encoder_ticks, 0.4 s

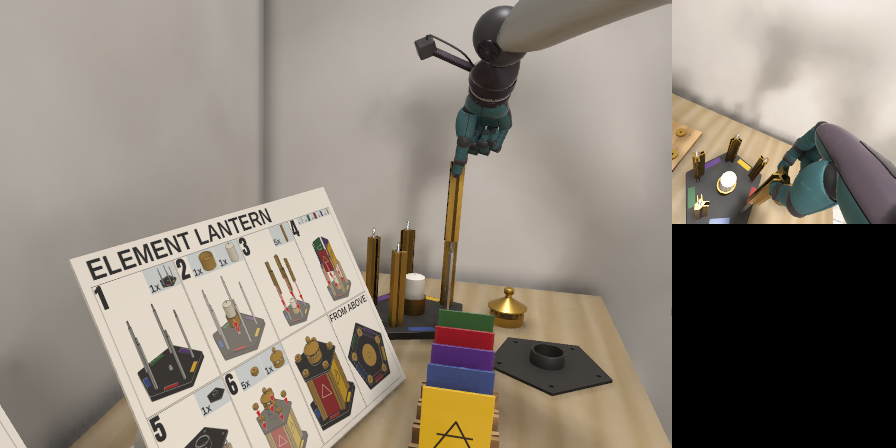R joints -57 34 -89 111 3 44 74, 448 -194 1085, 20 -5 -98, -11 -99 3, 5, tips 15 33 124, 15 62 125, 7 45 63, -10 43 56, -22 42 51. Torso joints 684. Base. Camera 432 821 1255, 20 -94 -26, -98 -21 3
1401,2440,1030,3314,2078,2543,2891,5,15,33,124,15,62,125,7,45,63,-10,43,56,-22,42,51,684,0,0,2048

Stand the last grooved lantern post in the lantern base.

1410,2446,1043,3324,2083,2528,2895,0,19,63,111,21,33,111,7,44,62,-10,43,56,-22,42,50,684,0,0,2048
